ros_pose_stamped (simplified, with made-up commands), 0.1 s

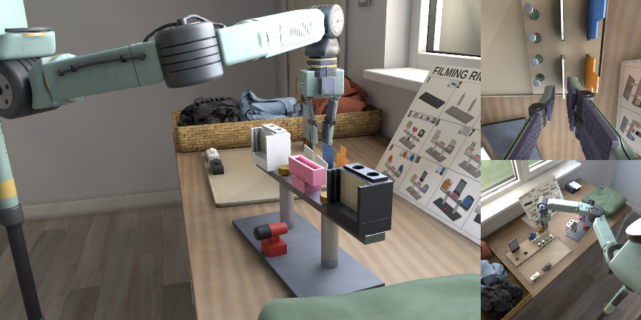R 821 3 125, -1 0 -100, 100 -7 -1, 16. Base. Camera 464 -927 376, 17 94 -29, 98 -20 -5
pose: {position: {x: 0.8212, y: 0.0030, z: 0.1251}, orientation: {x: -0.732, y: -0.681, z: 0.004, w: 0.004}}
gripper: {position: 0.0158}
base: {forward: 0.0000, left: 0.0000, turn_left: 0.000}

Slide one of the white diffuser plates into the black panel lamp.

pose: {position: {x: 0.8261, y: 0.0062, z: 0.0996}, orientation: {x: -0.718, y: -0.696, z: -0.001, w: 0.000}}
base: {forward: 0.0001, left: -0.0001, turn_left: 0.000}
